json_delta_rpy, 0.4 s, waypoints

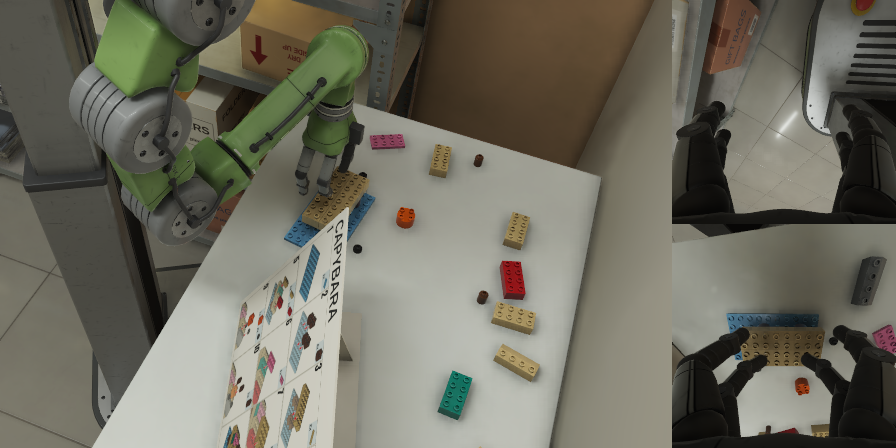R 273 -67 887, -1 1 -100, 59 81 0, 93, tips 18 -46 147, 18 63 147, -18 29 147, -18 -29 146. L -25 261 485, -8 13 -99, 0 -99 -13, 126, tips 18 74 147, 18 -74 147, -18 -74 147, -18 74 147. Base. Camera 85 -873 1815, 16 59 -79, 98 -18 6

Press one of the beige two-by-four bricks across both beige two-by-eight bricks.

{"right": {"position": {"x": 50.6, "y": 12.6, "z": 23.2}, "rotation": {"roll": 1.0, "pitch": 1.4, "yaw": 23.4}, "grip": 0.48, "thumb": {"thumb_x": 0.0, "thumb_y": 15.0, "thumb_z": 0.0}, "index": {"index_x": 0.0, "index_y": -18.5, "index_z": 0.0}, "middle": {"middle_x": 0.0, "middle_y": 0.5, "middle_z": 0.1}, "ring": {"ring_x": 0.0, "ring_y": -0.4, "ring_z": 0.1}}, "left": {"position": {"x": -0.6, "y": 0.2, "z": 0.1}, "rotation": {"roll": 0.3, "pitch": 0.1, "yaw": 0.1}}, "base": {"forward": 0.1, "left": 0.1, "turn_left": 0.0}}
